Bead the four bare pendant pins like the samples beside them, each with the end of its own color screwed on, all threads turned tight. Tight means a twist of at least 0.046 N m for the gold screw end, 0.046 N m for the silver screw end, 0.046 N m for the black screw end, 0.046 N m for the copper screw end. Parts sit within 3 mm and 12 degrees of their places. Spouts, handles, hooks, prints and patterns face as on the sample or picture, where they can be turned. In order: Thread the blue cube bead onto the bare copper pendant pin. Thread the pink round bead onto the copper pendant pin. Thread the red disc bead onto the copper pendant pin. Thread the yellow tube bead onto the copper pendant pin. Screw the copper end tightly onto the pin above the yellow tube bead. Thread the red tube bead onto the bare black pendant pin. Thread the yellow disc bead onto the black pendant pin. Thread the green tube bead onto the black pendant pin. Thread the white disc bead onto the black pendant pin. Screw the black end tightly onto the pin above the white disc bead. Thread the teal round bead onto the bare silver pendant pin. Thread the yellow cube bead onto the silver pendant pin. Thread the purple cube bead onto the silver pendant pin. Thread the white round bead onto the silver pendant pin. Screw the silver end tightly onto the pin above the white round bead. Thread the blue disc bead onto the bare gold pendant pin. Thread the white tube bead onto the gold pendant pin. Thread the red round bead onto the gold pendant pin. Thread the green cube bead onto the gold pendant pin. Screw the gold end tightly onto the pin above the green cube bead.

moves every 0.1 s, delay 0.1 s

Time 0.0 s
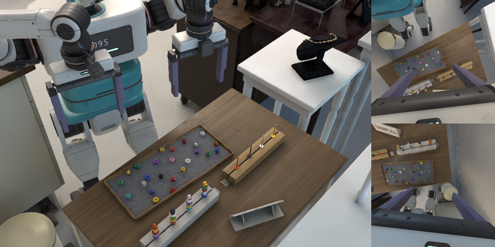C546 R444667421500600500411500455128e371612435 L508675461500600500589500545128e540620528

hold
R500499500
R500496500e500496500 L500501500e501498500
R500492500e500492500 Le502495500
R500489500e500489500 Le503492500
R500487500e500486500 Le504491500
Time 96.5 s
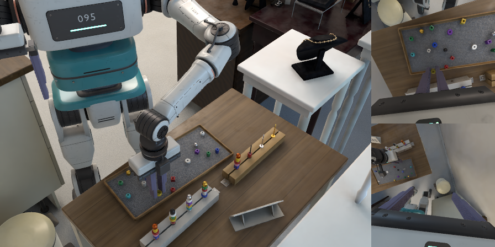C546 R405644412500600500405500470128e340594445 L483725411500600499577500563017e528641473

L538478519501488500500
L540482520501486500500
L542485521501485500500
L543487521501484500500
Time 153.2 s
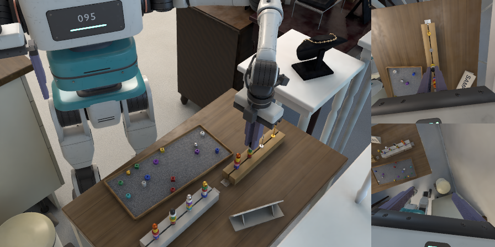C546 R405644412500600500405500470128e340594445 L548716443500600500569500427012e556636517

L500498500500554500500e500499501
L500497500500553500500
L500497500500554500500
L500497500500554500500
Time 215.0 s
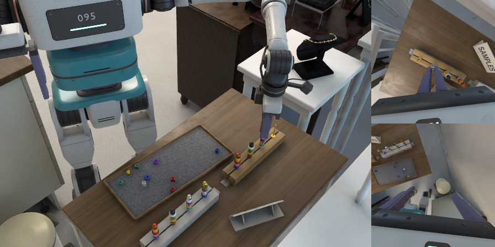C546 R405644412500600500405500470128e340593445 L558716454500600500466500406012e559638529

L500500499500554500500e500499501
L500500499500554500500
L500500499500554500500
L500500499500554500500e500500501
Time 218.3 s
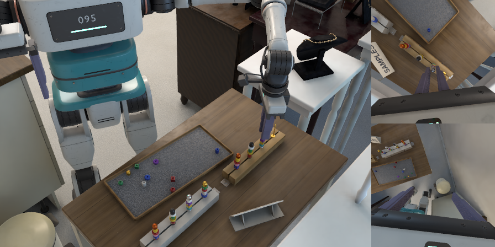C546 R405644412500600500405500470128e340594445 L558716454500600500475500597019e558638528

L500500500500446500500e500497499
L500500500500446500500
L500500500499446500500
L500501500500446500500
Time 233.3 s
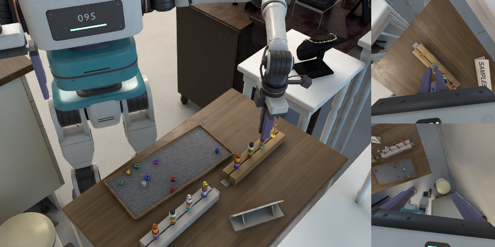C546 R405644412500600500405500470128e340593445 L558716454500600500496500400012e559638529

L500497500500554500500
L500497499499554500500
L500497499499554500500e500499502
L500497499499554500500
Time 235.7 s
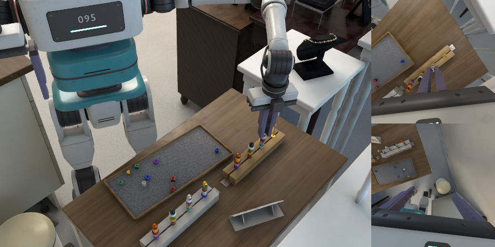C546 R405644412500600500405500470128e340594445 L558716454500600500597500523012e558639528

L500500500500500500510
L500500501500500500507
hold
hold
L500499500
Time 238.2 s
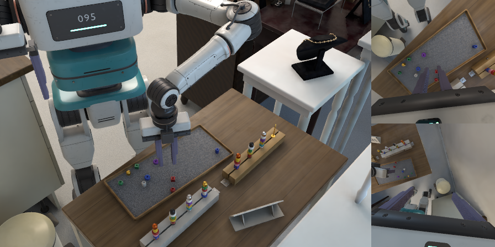C546 R405644412500600500405500470128e340594445 L481725431501600500598499519027e533638477

L474514492
L486510496500501500500
L494505498
hold
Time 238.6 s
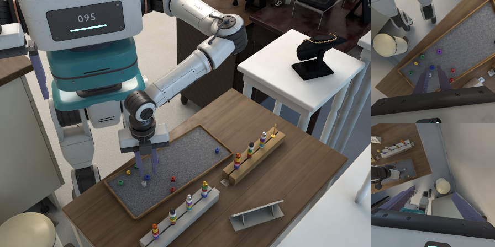C546 R405644412500600500405500470128e340594445 L471730428501600501598499519027e527641472

hold
hold
L501502501
L501505501
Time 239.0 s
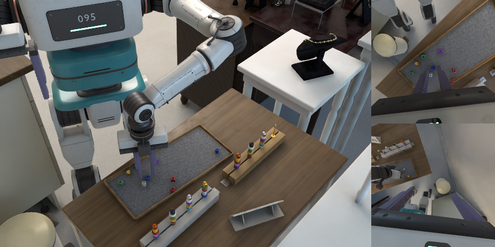C546 R405644412500600500405500470128e340594445 L471731428500600500598499519027e527641472

L500509501
L500511500
L500510500
L500507500
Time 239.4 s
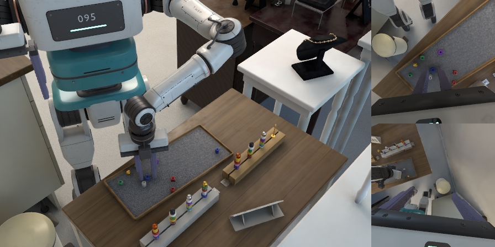C546 R405644412500600500405500470128e340594445 L471735428500600500598499519027e527643472

hold
hold
L500500500500500500484
hold
hold
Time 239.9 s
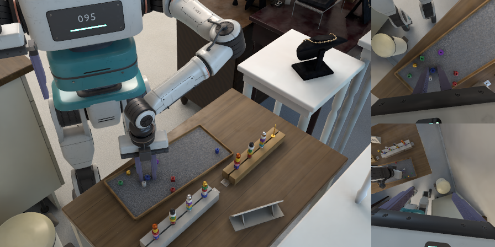C546 R405644412500600500405500470128e340594445 L471736428500600501598499519018e527644472

hold
hold
L500500500500500500494
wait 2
L500494500
L501486500
L507477503
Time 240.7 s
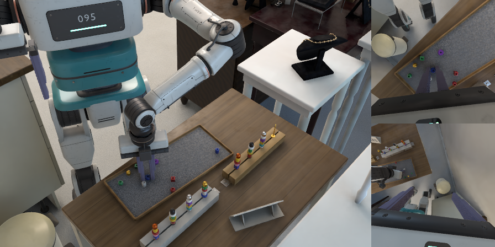C546 R405644412500600500405500470128e340594445 L471734428500600500598499519017e527642472

L516471506
L529471510500496500500e524481522
L538475514500492500500e529484529
L543480516500488500500e529488533
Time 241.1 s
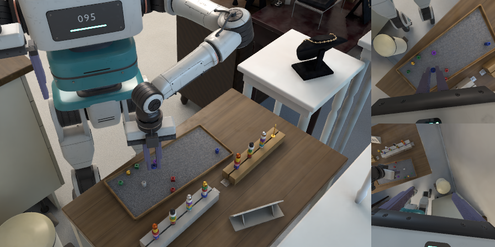C546 R405644412500600500405500470128e340594445 L481722432500600499597500523017e537635482

L545485517501485500500
L547487517501485500500
L547489518501484500500
L547491518501484500500
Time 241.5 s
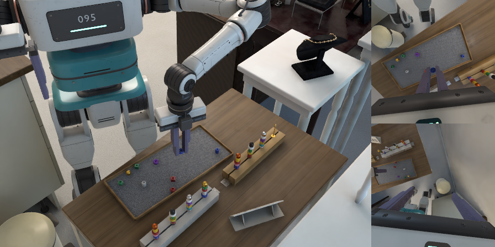C546 R405644412500600500405500470128e340594445 L501715439500600500590501544017e549633499

L547492517501485499500
L547493517500484499500e514499537
L548494517500484499500
L548495517500484500500
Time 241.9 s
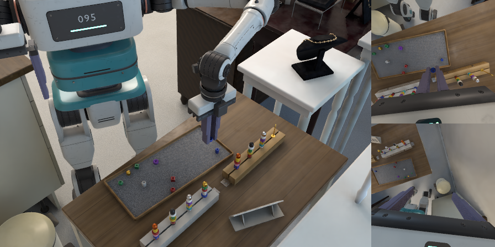C546 R405644412500600500405500470128e340594445 L522711447499600500576501565017e556634516

L548496518501484500500
L548497518501485499500
L547498517500485499500
L547500517500484499500
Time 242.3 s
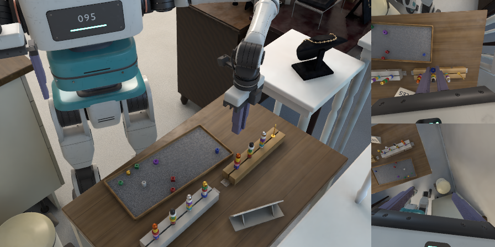C546 R405644412500600500405500470128e340594445 L544710456499600500559500581017e559637531

L547502517500484499500
L544505516500484499500
L538507513500485500500
L525508509500488500500
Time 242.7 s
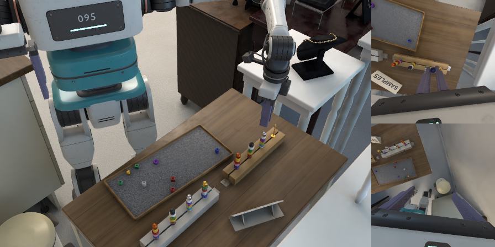C546 R405644412500600500405500470128e340594445 L564711463499600500537500593017e559640538

L513508505500491499500
L505506502501495499500
hold
hold
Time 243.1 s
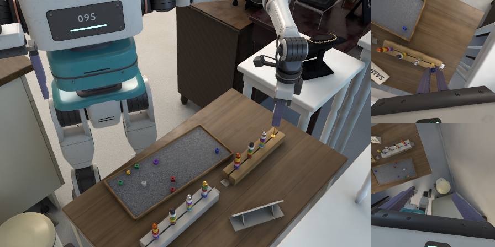C546 R405644412500600500405500470128e340594445 L569714465500600501526500597017e559640539

hold
L500501499
L499503499
L499505500e499496500
L500506500e500497500
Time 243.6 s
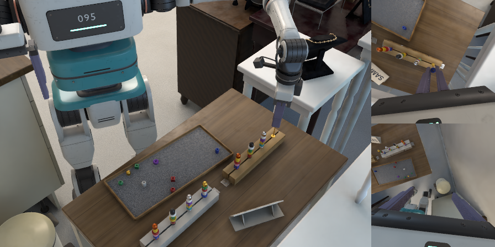C546 R405644412500600500405500470128e340594445 L569715465500600501526499597017e559640538

L500510500
L500516500
L500517500
L500516500
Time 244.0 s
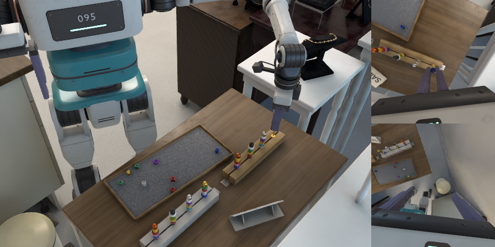C546 R405644412500600500405500470128e340594445 L569720465500600501526499597017e559641538

L500516500
L500515500
L500511500
L500506500
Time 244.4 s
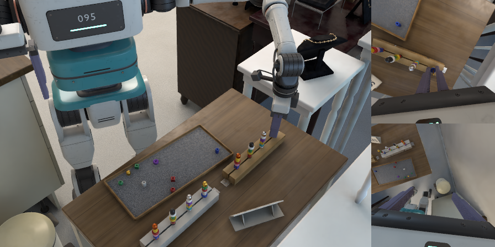C546 R405644412500600500405500470128e340594445 L569727465500600501526499596017e559642537

L500503500
hold
hold
hold
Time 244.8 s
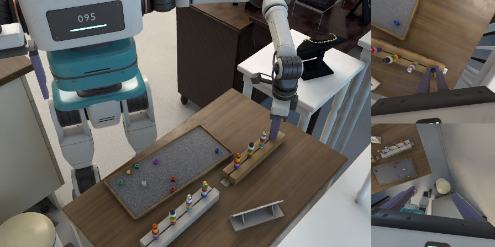C546 R405644412500600500405500470128e340594445 L569728465500600501526500597017e559642536

L500500500500500500510
L500500500500500500508
hold
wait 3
L500496500
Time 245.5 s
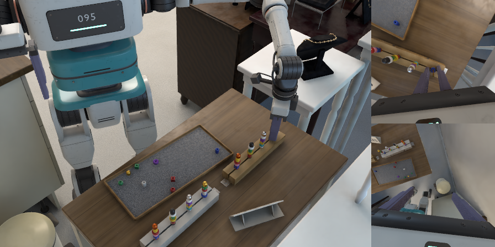C546 R405644412500600500405500470128e340594445 L569728465500600501526500597025e559642536

L500490500
L500480500499497500500
L500469500500494500500
L496465498500490500500
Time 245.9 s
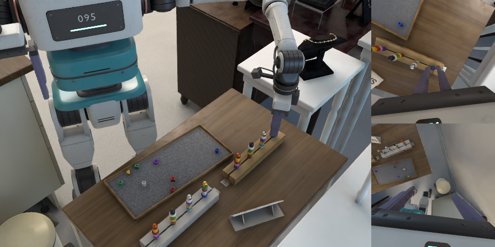C546 R405644412500600500405500470128e340594445 L569720465500600500522500598025e559641538

L488469495500486500500
L476478490500484500497
L463487484500484500500e500492484
L454496480501484500500e499490478
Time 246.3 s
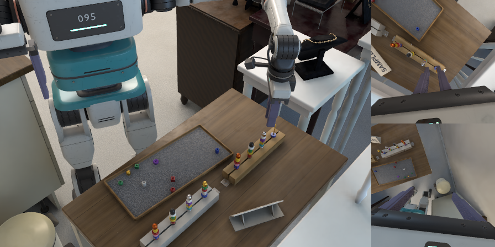C546 R405644412500600500405500470128e340593445 L559709460500600500499500600025e559638536

L451502479500483501500e498491474
L452504480500483501500
L452506480500483501500
L452509480500483501500
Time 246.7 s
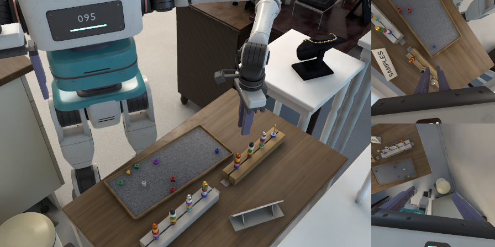C546 R405644412500600500405500470128e340594445 L537711451500600501473499596022e557635522

L452510479499484500500
L453510479499484500500e489495464
L453511480499483501500e486494463
L453512480500483501500
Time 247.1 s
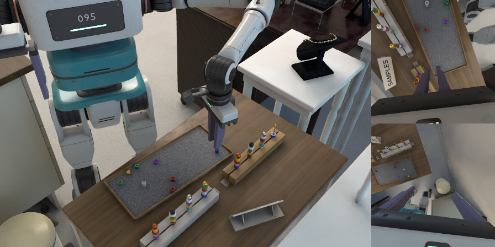C546 R405644412500600500405500470128e340594445 L516715442500600500450500586022e552633505

L453513480500483501500
L454512480499483500500
L454513480499483500500
L453514480499483501500
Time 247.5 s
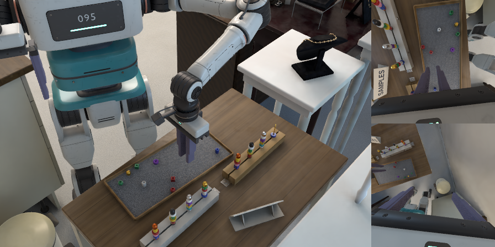C546 R405644412500600500405500470128e340594445 L495721433500600500429500570022e542634487

L453515480499484501500
L456514481500484500500e467505468
L460513482500483500500
L468512486499485500500
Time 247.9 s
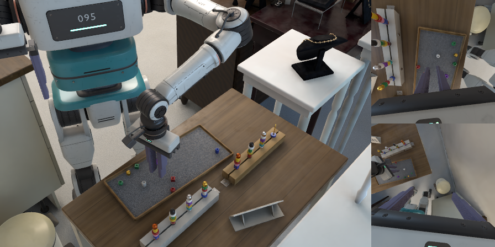C546 R405644412500600500405500470128e340593445 L475728424500600501413500550022e527637472

L480509491499489501500
L490505496499493501500
hold
hold
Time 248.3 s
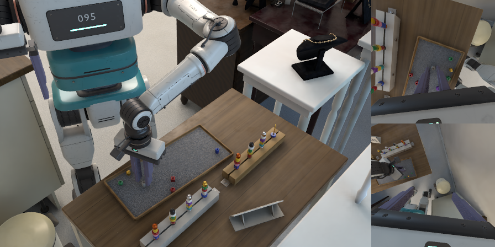C546 R405644412500600500405500470128e340594445 L469730422500600500408500539022e523639469

L500500499500500500500
L500500499
hold
L501501500
L501503500
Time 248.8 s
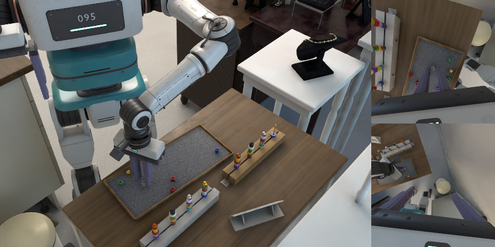C546 R405644412500600500405500470128e340594445 L469730421500600500408500539022e523640469

L501507500
L500510500
L499510500
L500508500
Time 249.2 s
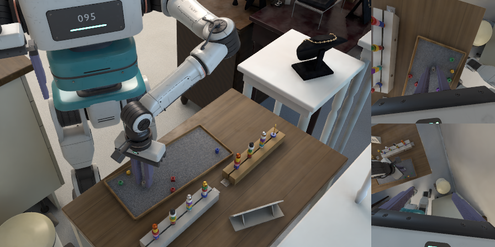C546 R405644412500600500405500470128e340594445 L469734421500600500408500539022e522642469

L500504500
L500502500
L500501500500500500486
L500500500
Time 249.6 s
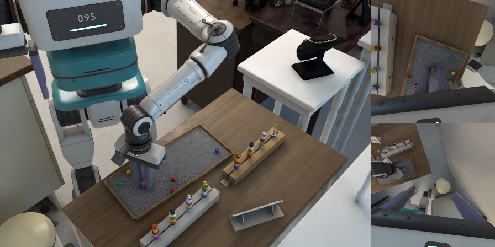C546 R405644412500600500405500470128e340594445 L469736421500600500408500539022e522642469

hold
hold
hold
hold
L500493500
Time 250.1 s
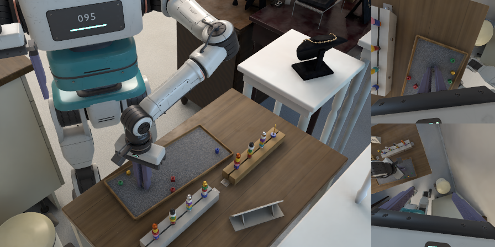C546 R405644412500600500405500470128e340594445 L469736421500600500408500539011e522642469

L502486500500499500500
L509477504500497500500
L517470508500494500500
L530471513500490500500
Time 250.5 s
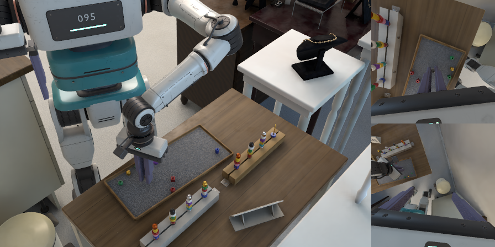C546 R405644412500600500405500470128e340594445 L473726423500600499406500535012e527637472

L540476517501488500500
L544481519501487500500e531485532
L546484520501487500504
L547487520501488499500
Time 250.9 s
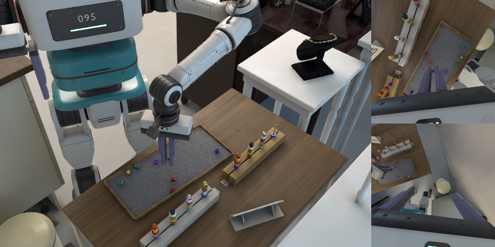C546 R405644412500600500405500470128e340594445 L492717431499600499401499516011e541631487

L547489520501487499500
L548491520500487500500
L548492521500487500500
L548493521501487499500
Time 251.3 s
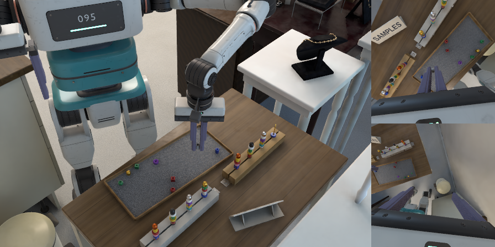C546 R405644412500600500405500470128e340594445 L514712441499600499400499496011e552631505

L547494520501487499500e513502535
L548495520501488499500e511502536
L548496520500488500500e509505535
L549498521500487500500e507507534
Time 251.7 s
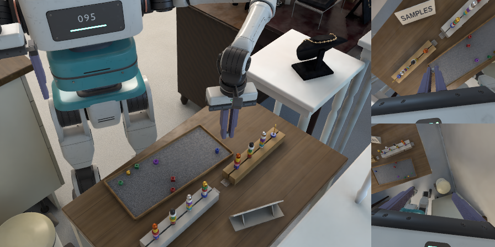C546 R405644412500600500405500470128e340594445 L535710450499600499403499476011e557633522

L549499521500487499500
L548500521501487499500
L548501520501487499500
L544504518500487499500
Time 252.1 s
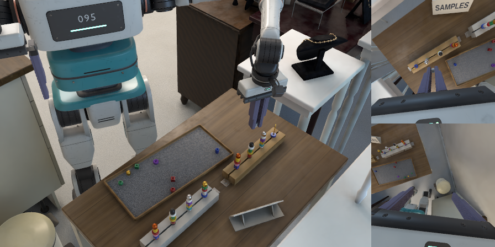C546 R405644412500600500405500470128e340594445 L557710459500600500410500457011e559637534

L538507516500488500500
L526509511500490500500
L514509506500492499500
L506505502
